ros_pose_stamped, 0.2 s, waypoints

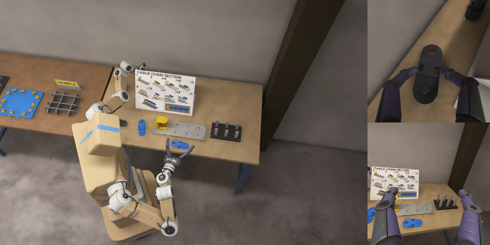R 423 -92 355, 67 74 -7, 75 -66 8, 126, tips 0 -74 146, 0 74 147. L 449 683 41, 62 3 -79, 4 -100 0, 44, tips 0 31 145, 0 -30 145. Base. Camera 195 -798 1895, 17 47 -87, 93 -36 -1
right_pose: {position: {x: 0.4234, y: -0.0919, z: 0.3547}, orientation: {x: -0.657, y: -0.324, z: -0.632, w: 0.253}}
right_gripper: {position: 0.1261}
right_thumb: {thumb_x: 0.0000, thumb_y: -0.0744, thumb_z: 0.1461}
right_index: {index_x: 0.0000, index_y: 0.0736, index_z: 0.1467}
left_pose: {position: {x: 0.4493, y: 0.6827, z: 0.0410}, orientation: {x: -0.945, y: -0.018, z: -0.327, w: 0.009}}
left_gripper: {position: 0.0440}
left_thumb: {thumb_x: 0.0000, thumb_y: 0.0305, thumb_z: 0.1449}
left_index: {index_x: 0.0000, index_y: -0.0301, index_z: 0.1453}
base: {forward: 0.0000, left: 0.0000, turn_left: 0.000}

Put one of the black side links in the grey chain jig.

right_pose: {position: {x: 0.4232, y: -0.0917, z: 0.3547}, orientation: {x: -0.656, y: -0.323, z: -0.633, w: 0.253}}
left_pose: {position: {x: 0.4466, y: 0.6924, z: 0.0457}, orientation: {x: -0.948, y: -0.018, z: -0.318, w: 0.009}}
left_gripper: {position: 0.0291}
left_thumb: {thumb_x: 0.0000, thumb_y: -0.0051, thumb_z: 0.1302}
left_index: {index_x: 0.0000, index_y: 0.0170, index_z: 0.1215}
